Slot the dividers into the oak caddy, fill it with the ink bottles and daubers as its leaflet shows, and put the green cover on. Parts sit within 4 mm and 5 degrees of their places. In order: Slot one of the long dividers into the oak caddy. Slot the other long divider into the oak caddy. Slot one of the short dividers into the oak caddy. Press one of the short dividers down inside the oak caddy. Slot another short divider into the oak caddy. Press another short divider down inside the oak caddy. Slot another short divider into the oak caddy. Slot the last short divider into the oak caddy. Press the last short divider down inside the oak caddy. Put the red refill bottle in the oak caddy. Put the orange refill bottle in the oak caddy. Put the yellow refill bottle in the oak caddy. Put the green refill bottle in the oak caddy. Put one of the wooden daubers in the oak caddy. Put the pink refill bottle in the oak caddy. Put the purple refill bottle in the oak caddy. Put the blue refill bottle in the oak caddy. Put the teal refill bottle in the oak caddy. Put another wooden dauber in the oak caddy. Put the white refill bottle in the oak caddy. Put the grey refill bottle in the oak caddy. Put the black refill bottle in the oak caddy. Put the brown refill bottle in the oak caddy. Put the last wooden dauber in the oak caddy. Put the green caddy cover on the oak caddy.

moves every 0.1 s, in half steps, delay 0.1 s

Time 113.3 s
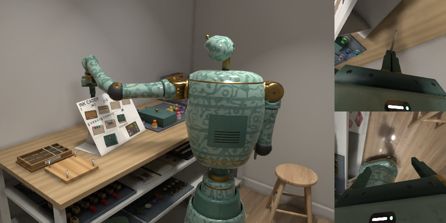C519 R633730695501600500600499494110e632675623 L391626680497597523401500485002e437599617

B464527499
B465526499
B466525499
B468524499
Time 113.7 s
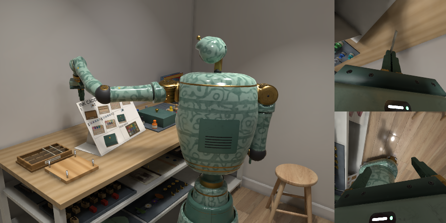C519 R620730680501600500600499493110e620675608 L378626665497597523401500485002e425599602

B472521499
B475518499
B479515500
B484512500
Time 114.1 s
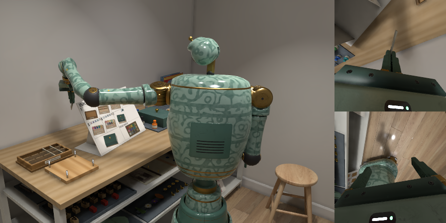C519 R610730667501600500600499493110e608675594 L368626653497597523401500485002e413599589

B489509500
B493505500
hold
hold
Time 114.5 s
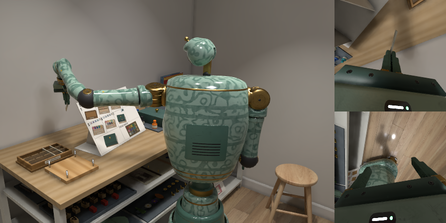C519 R606730663501600500600499493110e605675591 L364626649497597523401500485002e411599585

hold
L500500500500498500500
hold
hold
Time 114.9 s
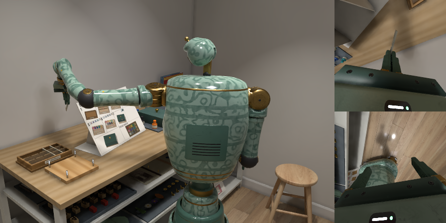C519 R606730663501600500600499493110e605675591 L364626649497597523401500485002e411599585

hold
hold
L498504490500498500500
L495510478500494500500
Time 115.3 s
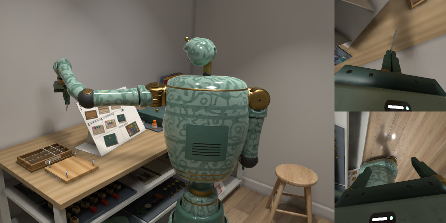C519 R606730663501600500600499493110e605675591 L365626649497597523401500484002e411599585

L490518461497486499500
L483528444496480500500
L476540423493474499500e512510458
L472546410490470496500e515512459
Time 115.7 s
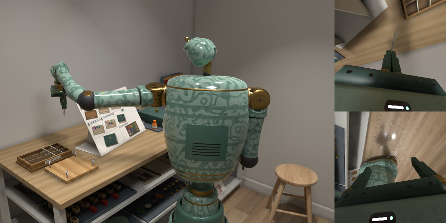C519 R606730663501600500600499493110e605675591 L361633636494598519405500470002e413600577

L470550404487466495500e514514466
L470550404487464495500
L471552401486464493500
L472552399488466492500
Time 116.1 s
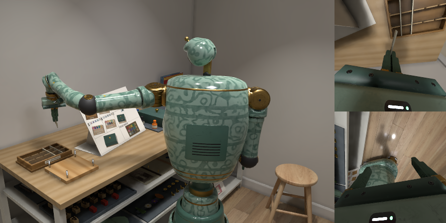C519 R606730663501600500600499493110e605675591 L354644616496600508416500446002e415602571

L475548400491468493500e508512483
L477544399491468495500e509518485
L480544406494470496500
L481546421495474498500
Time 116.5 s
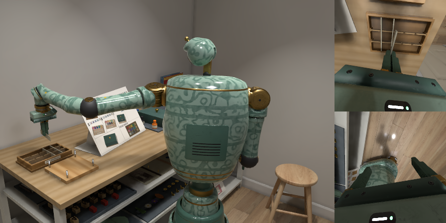C519 R606730663501600500600499493110e605675591 L349654594499600502431501428002e417605568

L487548445495482498500
L493548468497490499500
L496538486
L499524494
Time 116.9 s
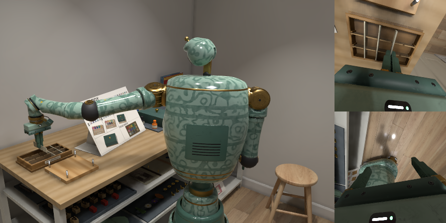C519 R606730663501600500600499493110e605675591 L347663586501600500437500422002e417608568

L500510500
hold
hold
hold
L501506502
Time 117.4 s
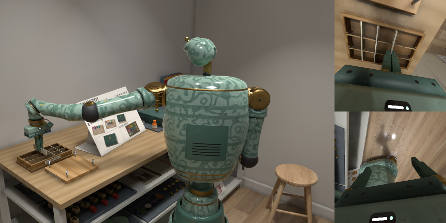C519 R606730663501600500600499493110e605675591 L347666586500600500437500422002e417609569

L501516506
L501522506501498502500
L500526504
L500528500
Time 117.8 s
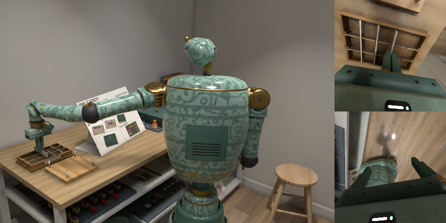C519 R606730663501600500600499493110e605675591 L347669587500600500438500421002e417610569

L500526500
L500528500
L498522501
hold
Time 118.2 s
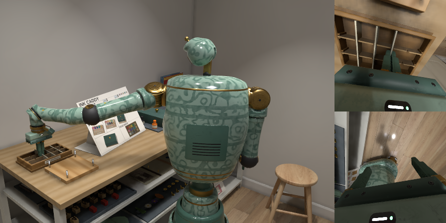C519 R606730663501600500600499493110e605675591 L347675587500600499438500422002e417613570

L498508501
hold
L498506501503500501500
L498506501
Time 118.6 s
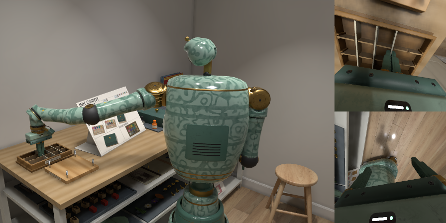C519 R607730663501600500600499493110e605675591 L347675587501600499438500422002e417613571

hold
L498506501503500501512
hold
hold
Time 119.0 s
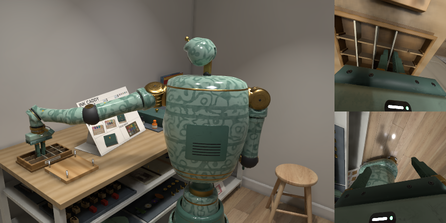C519 R606730663501600500600499493110e605675591 L347676587501600500438500422014e417613571

hold
L502496499501500502500
L500488500
L500480500
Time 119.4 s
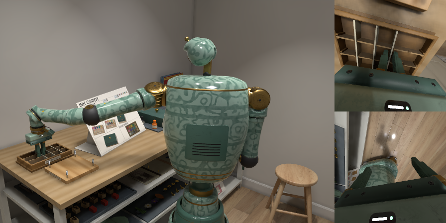C519 R606730663501600500600499493110e605675591 L347675587500600500438500422014e417613570

L498470501
L496466506503500503500
L487476516508500509500e503500492
L478490529511500515500e506514498
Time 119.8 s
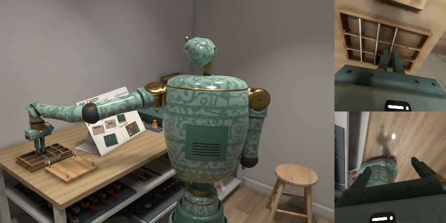C519 R606730663501600500600499493110e605675591 L346669589497600503438500422014e418611569

L474498535513500516500
L475502533513500516500
L483508520509500511500
L492514512505500507500
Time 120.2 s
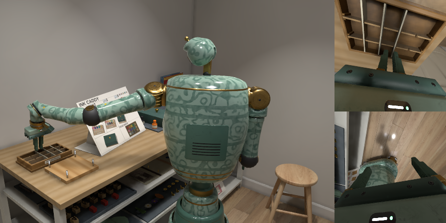C519 R606730663501600500600499493110e605675591 L341670595486598511438500422014e418614570

L498516505
L500514500
hold
hold
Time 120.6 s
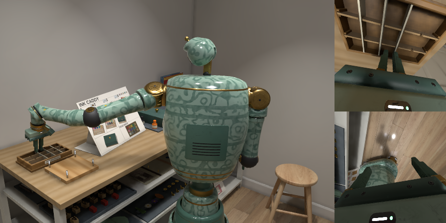C519 R606730663501600500600499493110e605675591 L340672596485598512438500422014e418616570

hold
L500492500
L501478502
L503454512500504500500
L507436525499508498503
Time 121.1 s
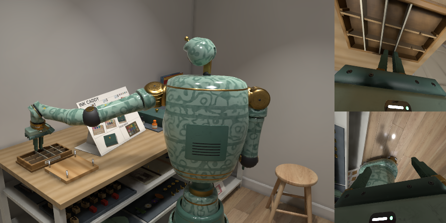C519 R606730663501600500600499493110e605675591 L341667597485598512437500422014e418614569

L512424549497514497500
L516422567497520497500
L520424578497524497500
L526430582499526498500e483474531
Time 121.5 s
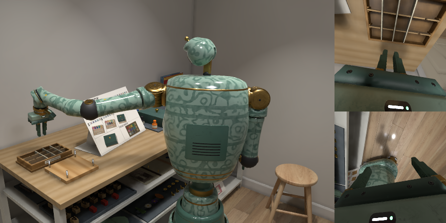C519 R606730663501600500600499493110e605675591 L344651610489599512427500432017e415605573

L531434587499528498500e486480534
L535436587500530500500
L544440588503530503500
L551446585508532503500
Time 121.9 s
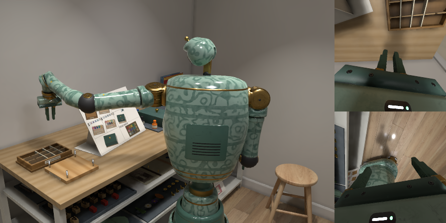C519 R606730663501600500600499493110e606675591 L351637629491598515414500449017e413601578

L558454584512534503500e498498510
L563462586515534504500e498508510
L563466591515532504500e496508517
L560468594514532503500
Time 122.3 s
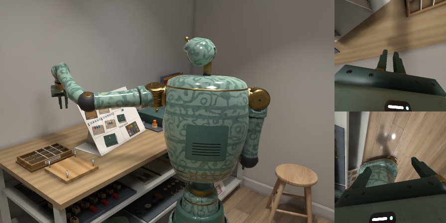C519 R606730663501600500600499493110e605675591 L364628648492596526404500472017e412601581

L551470600512530502500
L546470602509528501500
L542474604504526500500
L541476602502526499500
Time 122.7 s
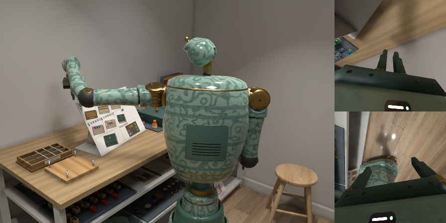C519 R606730663501600500600499493110e605675591 L375622670497594533400500493017e409598594

L543478601500524500500
L545480600496524502500
L550484596492524501500
L554488596490522502500
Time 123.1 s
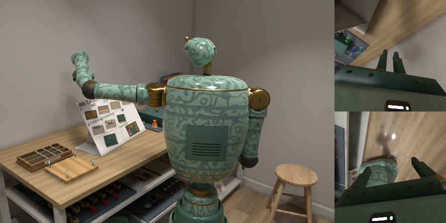C519 R606730663501600500600499493110e605675591 L384618691504596529401500511017e410594615

Re500500500 L561494591490520502500e526478597
L567500587486520504500e534476594
L571502580485520506500
L578508575483518507500
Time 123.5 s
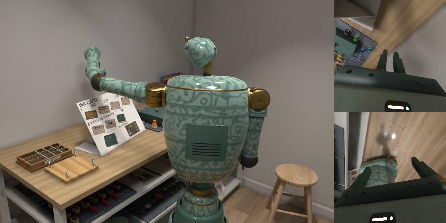C519 R606730663501600500600499493110e605675591 L399618711505598519404500527017e417589636

L581512568483518507500
L586516563485518506500
L589522556485516506500
L591526550485516506500
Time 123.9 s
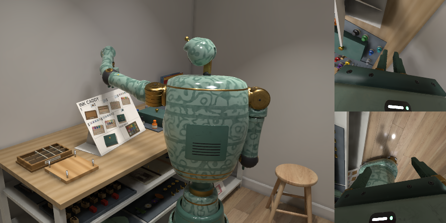C519 R606730663501600500600499493110e605675591 L415621723503600507407500538017e426587649

L594530542489516505500
L598534536491516504500
L599538527494516502500
L601544522496516502500
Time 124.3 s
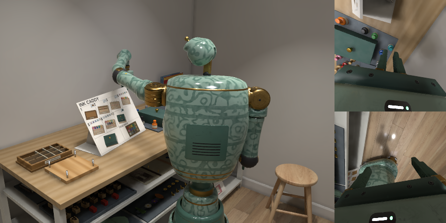C519 R606730663501600500600499493110e605675591 L438630733499600498413500550017e439589663

L598548515498514501500
L596552511500512500500e518520512
L591560505504512498500e509522511
L581562502503512497500
